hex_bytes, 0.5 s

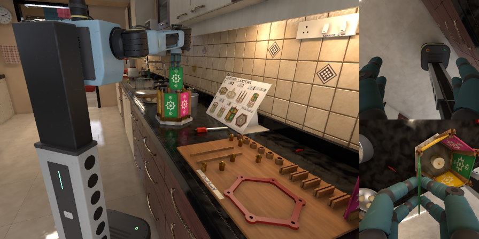R -23 89 1298, -1 100 -1, -16 -1 -99, 0, tips 19 -6 131, 19 7 130, -19 6 131, -19 -6 130. L -524 56 1241, 0 100 0, 94 0 -33, 112, tips 19 66 131, 19 -66 131, -19 -66 131, -19 66 131. Base. Camera 415, 0 32 95, 100 -1 0

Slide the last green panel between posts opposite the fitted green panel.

80C7F6C28800800800FEB800800800800800800800800800800800800800800800800800800000800800800800800800800800800800800800800800800
